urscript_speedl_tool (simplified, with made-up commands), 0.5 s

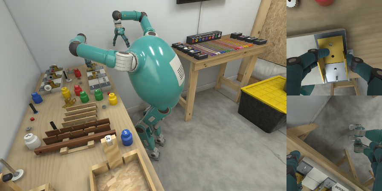R -226 382 1348, -1 100 0, 92 0 -40, 126, tips 0 -75 146, 12 74 147, -12 74 147. L -511 508 1239, 3 100 -1, -17 1 98, 36, tips 0 28 145, 12 -17 144, -12 -34 147. Base. Camera 1443, -4 57 82, 100 7 0

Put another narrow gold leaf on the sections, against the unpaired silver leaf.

right: speedl(in_tool([0.000, 0.000, 0.000, 0.00, 0.00, 0.00]), a=5)
right: rq_move(0)
right: set_thumb([0.000, 0.002, 0.000])
right: set_index([0.000, -0.002, 0.000])
right: set_middle([0.000, -0.002, 0.000])
left: speedl(in_tool([0.000, 0.000, 0.020, 0.00, 0.00, 0.00]), a=5)
left: rq_move(211)
left: set_thumb([0.000, 0.002, 0.001])
left: set_index([0.000, 0.000, 0.000])
left: set_middle([0.000, 0.000, 0.000])
set_base([0.000, 0.000, 0.000])
